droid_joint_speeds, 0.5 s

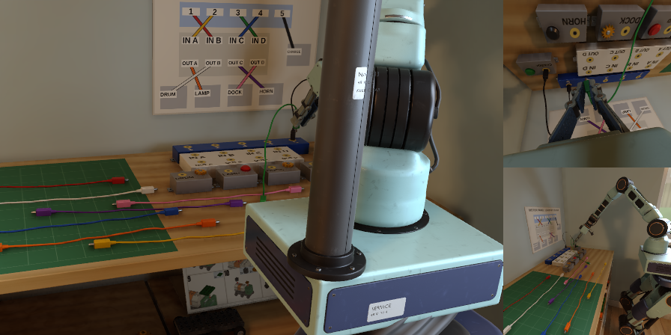R joints 31 41 3 95 57 28 -92, 663 -206 132, 59 16 -79, -26 97 0, 12. Torso joints 350. Base. Camera -597 453 501, 87 -37 -34, -37 -93 6

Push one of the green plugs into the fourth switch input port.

[-0.04, 0.28, 0.11, -0.21, 0.10, -0.15, -0.09, 1.00, 0.000, 0.000, 0.000, 0.000]
